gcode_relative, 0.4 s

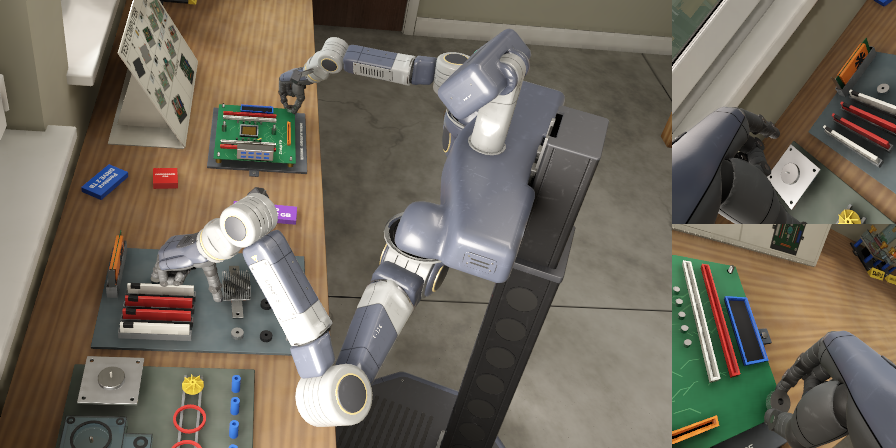R 597 -490 41, 1 0 -100, 93 -38 0, 8, tips 16 30 124, 16 61 125, 6 45 63, -10 43 56, -22 42 51. L 431 395 251, 1 1 -100, -100 0 -1, 72, tips 15 13 123, 15 -106 123, 6 -43 74, -10 -40 66, -21 -39 59. Base. Camera -51 1276 1293, 19 -73 -66, -93 -35 11

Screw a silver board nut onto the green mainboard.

T1 G91 G1 X-0.2 Y-0.6 Z0.1 A0.0 B0.1 C-0.2 S0.0
T2 G91 G1 X0.0 Y0.0 Z0.0 A0.0 B0.0 C0.0 S72.2
